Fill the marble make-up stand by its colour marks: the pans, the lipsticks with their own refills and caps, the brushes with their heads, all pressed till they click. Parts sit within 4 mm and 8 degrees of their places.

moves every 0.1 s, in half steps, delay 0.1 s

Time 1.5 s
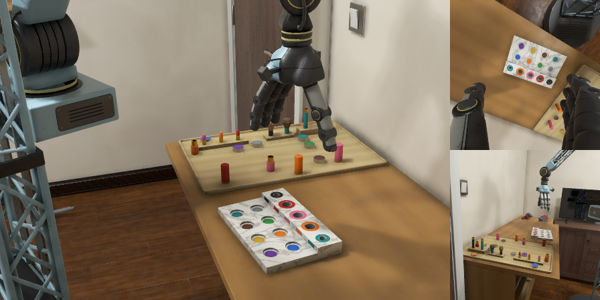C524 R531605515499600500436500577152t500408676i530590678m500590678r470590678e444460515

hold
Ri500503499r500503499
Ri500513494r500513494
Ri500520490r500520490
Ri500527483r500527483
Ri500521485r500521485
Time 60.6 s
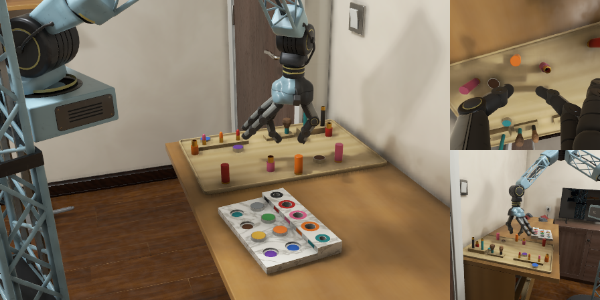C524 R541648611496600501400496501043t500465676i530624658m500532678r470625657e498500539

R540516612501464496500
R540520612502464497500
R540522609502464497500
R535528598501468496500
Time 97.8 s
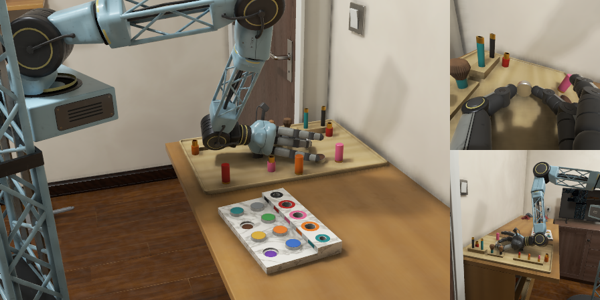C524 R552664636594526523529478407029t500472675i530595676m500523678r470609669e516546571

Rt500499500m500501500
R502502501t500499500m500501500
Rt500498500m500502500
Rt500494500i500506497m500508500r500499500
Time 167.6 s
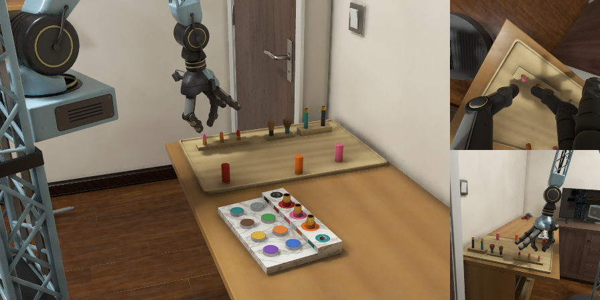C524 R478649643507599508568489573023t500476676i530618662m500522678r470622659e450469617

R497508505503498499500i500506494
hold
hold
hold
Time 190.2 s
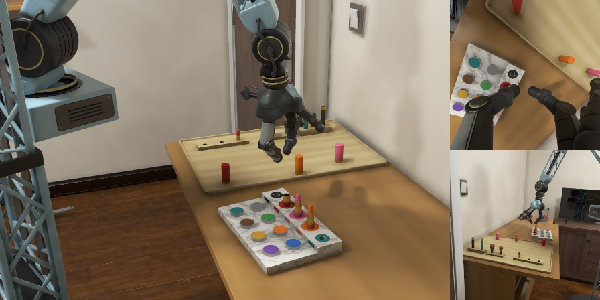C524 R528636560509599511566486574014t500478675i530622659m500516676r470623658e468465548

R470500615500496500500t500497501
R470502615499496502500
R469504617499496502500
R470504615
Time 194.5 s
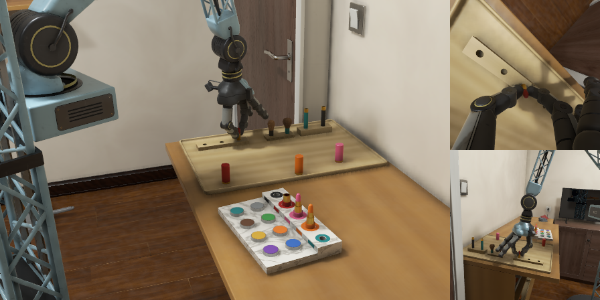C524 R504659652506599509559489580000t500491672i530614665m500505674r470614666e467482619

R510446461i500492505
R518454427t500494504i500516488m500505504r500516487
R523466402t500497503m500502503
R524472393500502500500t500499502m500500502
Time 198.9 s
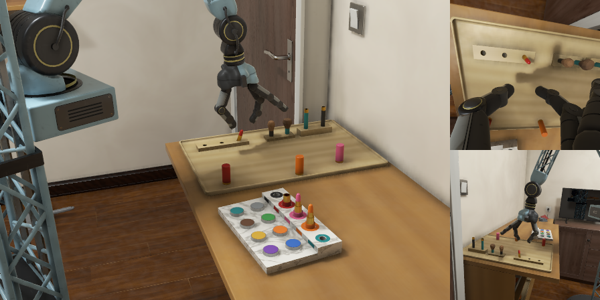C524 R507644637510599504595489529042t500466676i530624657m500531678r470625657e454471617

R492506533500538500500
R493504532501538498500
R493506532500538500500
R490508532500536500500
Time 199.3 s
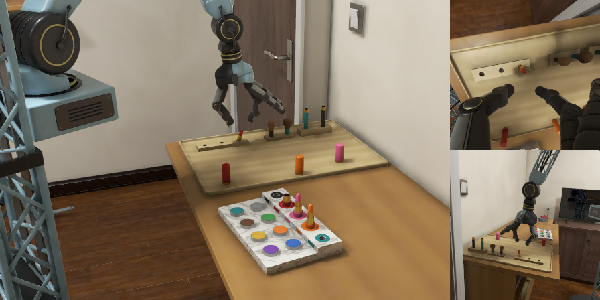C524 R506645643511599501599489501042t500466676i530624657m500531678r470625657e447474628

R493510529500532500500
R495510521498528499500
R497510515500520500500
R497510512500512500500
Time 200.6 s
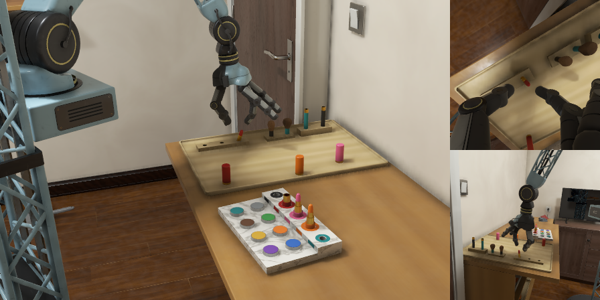C524 R504649650510599497595489472042t500466676i530624657m500531678r470625657e440480640

R502524501
R502534501
R500540500
R501540498
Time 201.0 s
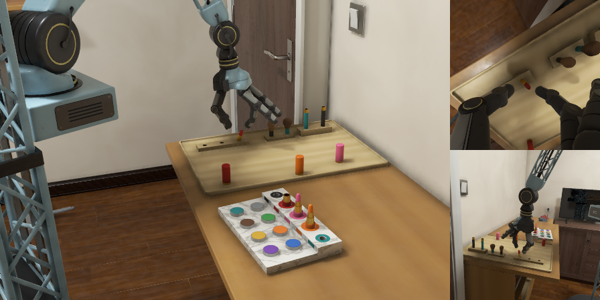C524 R504653650511599497595489471042t500466676i530624657m500531678r470625657e442483641

R500530500
R500520500
hold
hold
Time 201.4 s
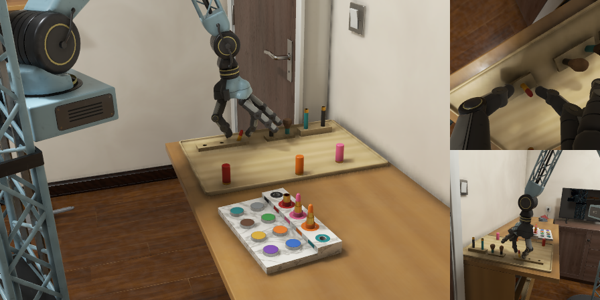C524 R504660650511599497595489471042t500466676i530624657m500531678r470625657e447487643

hold
Rt500503500m500497500
Rt500505500m500496500
R500502500t500505500m500496500
Rt500505500m500496500
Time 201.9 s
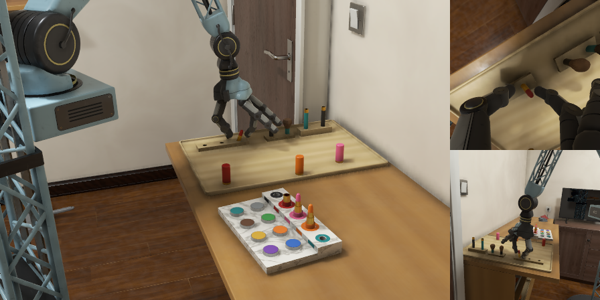C524 R504660650511599497595489471036t500469676i530624657m500528678r470625657e447487643

Rt500505500m500496500
Rt500505500m500496500
Rt500505500m500496500
Rt500505500m500496500
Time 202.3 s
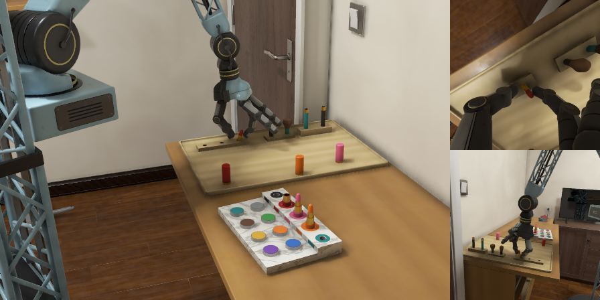C524 R504660650511599497595489471026t500475676i530624657m500524678r470625657e447487643

Rt500505500m500496500
Rt500505500m500496500
Rt500505500m500496500
Rt500505500m500496500
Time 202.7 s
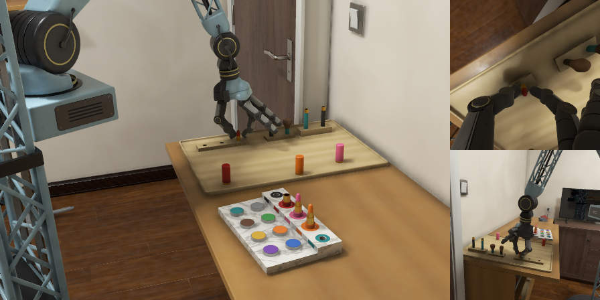C524 R504660650511599497595489471016t500480676i530624657m500519678r470625657e447487643

Rt500505500m500496500
Rt500505500m500496500
Rt500505498m500492497r500499501
Rt500517491i500495504m500473486r500494505
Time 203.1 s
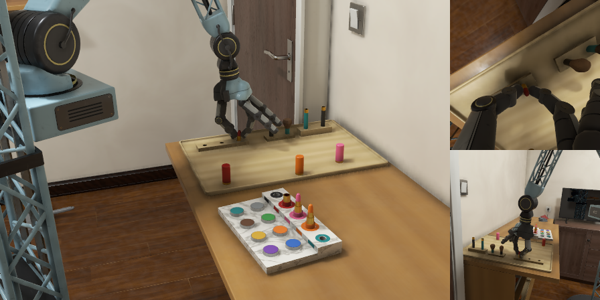C524 R504660650511599497595489471009t500484676i530624657m500517678r470625657e447487643

Rt500528484i500493506m500457473r500493506
Rt500532481i500492506m500454469r500492506
Ri500492506r500492506
R501500498i500492506m500455470r500492506
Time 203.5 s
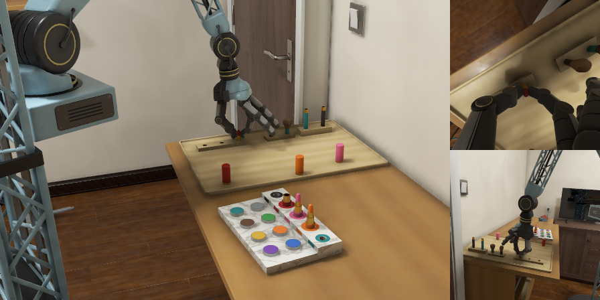C524 R504660650511599497595489471004t500486675i530617663m500514676r470617663e447487643

Ri500492505r500492505
R501502498i500492505r500492505
Ri500492505r500492505
R501502498i500492505r500492505
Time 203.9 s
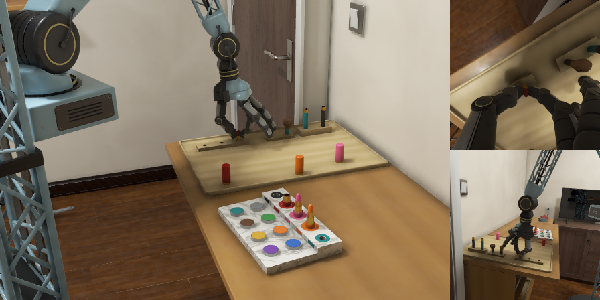C524 R504660650511599497595489471004t500486675i530607670m500514676r470607670e447487643

R501502498i500492505r500492505
hold
hold
hold
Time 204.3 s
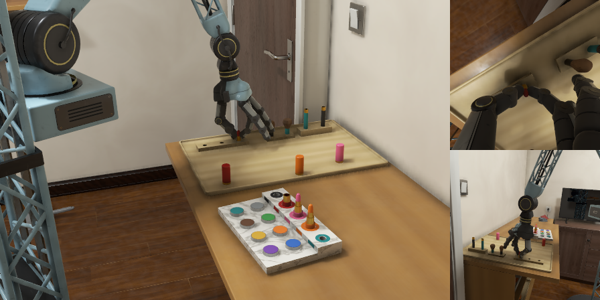C524 R504661650511599497595489471004t500486675i530598675m500514676r470598675e448488643

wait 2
R501492498
R501482498
R501462498
R503446492
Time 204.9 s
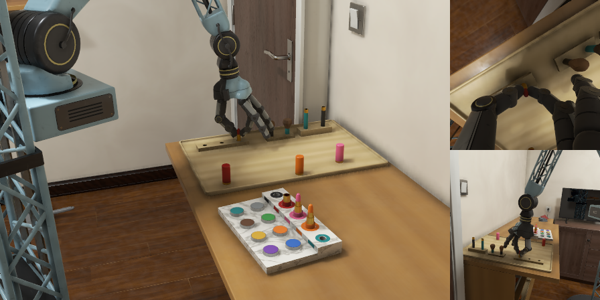C524 R504658650511599497595489471004t500486675i530598676m500514676r470598676e447487642

R507442464500496500500
R514450432500492500500
R522462406500490500500
R524474396499490502500
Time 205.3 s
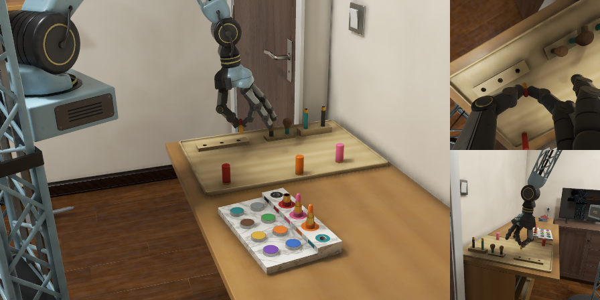C524 R506648641511599498596489474004t500486675i530598676m500514676r470598676e444478635

R523482390497490501500
R526486390500488500500
R526488387500488500500
R527490385499490502500
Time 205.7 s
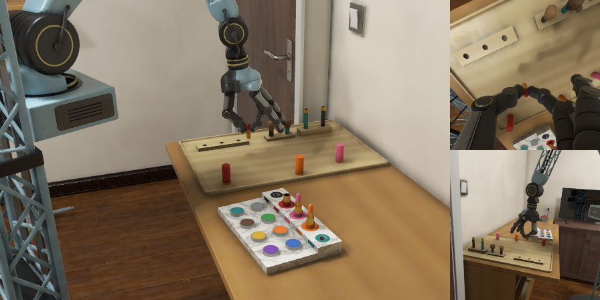C524 R511644620512599499598488482004t500486675i530598676m500514676r470598676e453471618

R526492390499490502500
R523492395500490500500e533490426
R524494393498488499500e530492426
R523496395498488499500e529494421
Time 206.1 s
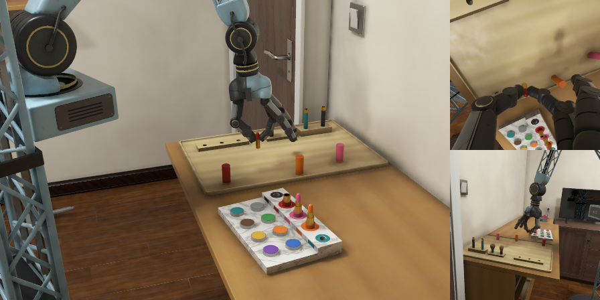C524 R516642597511599500599489490004t500486675i530598676m500514676r470598676e461468601

R526498394499490502500
R524498393500490500500
R525500391500490500500
R523500390500488500500
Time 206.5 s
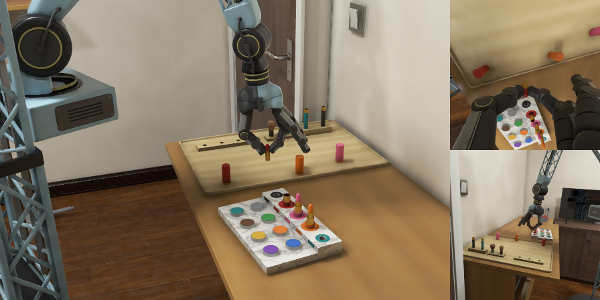C524 R521642576511599500599489498004t500486675i530598676m500514676r470598676e468467584

R526502390500488500500
R525504391498490499500
R521508401498490499500
R518510416500492500500
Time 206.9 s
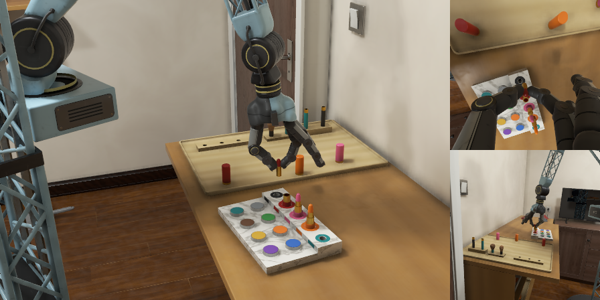C524 R527642554511599501599489506004t500486675i530598676m500514676r470598676e472468565

R514512437500494500500
R510512456
R506508477498498499500
R501506491
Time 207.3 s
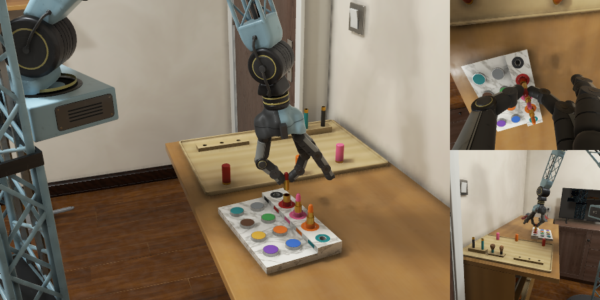C524 R530645542511599501599489510004t500486675i530598676m500514676r470598676e475471553

R501504498
R500502500500500500500
hold
hold
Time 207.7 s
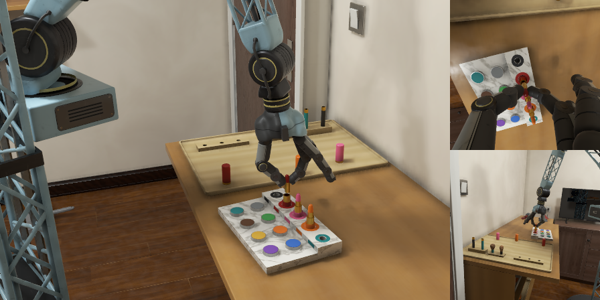C524 R530646541511599501599489510004t500486675i530598676m500514676r470598676e476471552

hold
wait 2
R499504502501500503500
R499508502501500506500
R502512501502500504500
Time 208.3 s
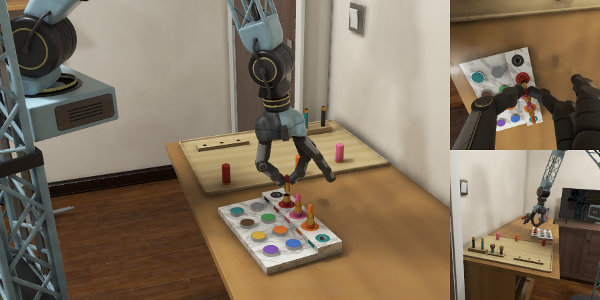C524 R530646541511599501599489510004t500486675i530598676m500514676r470598676e476472552

R502510501
R500512500
R499512502
R500510500
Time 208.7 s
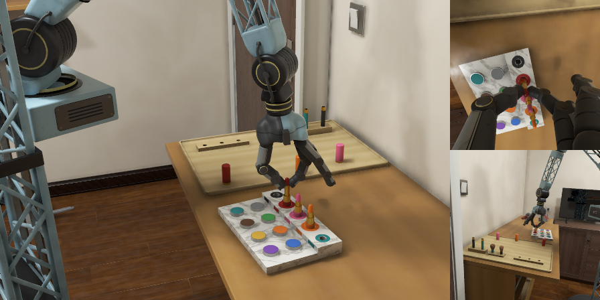C524 R530648541509600502599491510004t500486675i530598676m500514676r470598676e478474552

hold
R498500499
hold
hold
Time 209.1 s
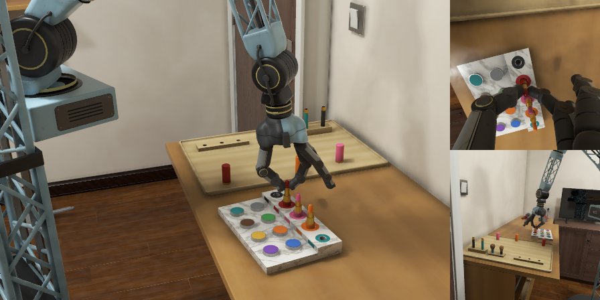C524 R530649541509600502599491510004t500486675i530598676m500514676r470598676e479474551

R500506500
R500514500
R497522501501500496500
R496524499501500491500
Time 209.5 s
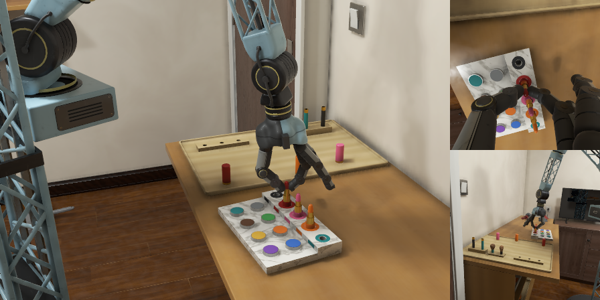C524 R530651541509600502599491510004t500486675i530598676m500514676r470598676e480475551

R491528499502500489500m500455472
R493532500501500491500m500454470
R494532501502500494500
hold
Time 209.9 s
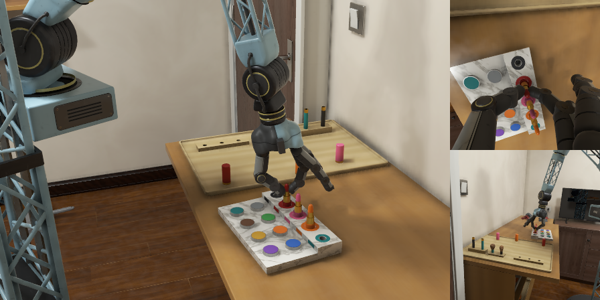C524 R529652541516599503598484510004t500488673i530598676m500515676r470598676e479476544

hold
hold
R502518501499500509500t500514494m500473489
R504508501498500513500t500499500m500499501
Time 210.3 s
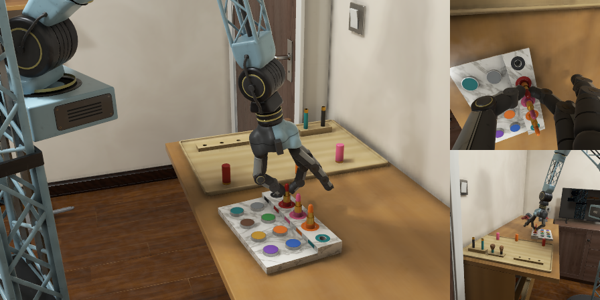C524 R529653541518598503598482510004t500489672i530598676m500516675r470598676e479476542

R505506503500500514500
R503502502499500512500m500499500
R503500499t500500499m500499499
Rt500499500m500499499
